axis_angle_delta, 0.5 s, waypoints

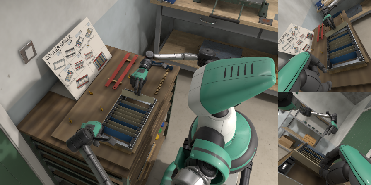R 463 -127 92, -7 65 -76, 1 76 65, 0, tips 15 40 123, 23 53 125, 6 53 125, -10 42 56, -22 41 51. L 471 257 200, 0 -6 -100, -33 94 -6, 12, tips 15 -28 124, 15 -66 126, 7 -44 74, -10 -40 66, -21 -39 60. Base. Camera 121 662 1080, 26 -60 -75, -91 -40 1

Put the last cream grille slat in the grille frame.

right position: 0.1 0.6 -1.0; rotation: -0.78 -0.60 -0.17 0.6; gripper: 0.0; thumb: 0.2 1.4 -0.5; index: -0.1 -0.8 -0.3; middle: -0.1 -0.7 -0.4; ring: 0.0 -0.1 0.1; little: 0.0 0.0 0.0
left position: 0.0 0.0 0.0; gripper: 1.2; thumb: 0.0 0.0 0.0; index: 0.0 0.0 0.0; middle: 0.0 0.0 0.0; ring: 0.0 0.0 0.0; little: 0.1 0.0 -0.1
base: 0.0 0.0 0.0
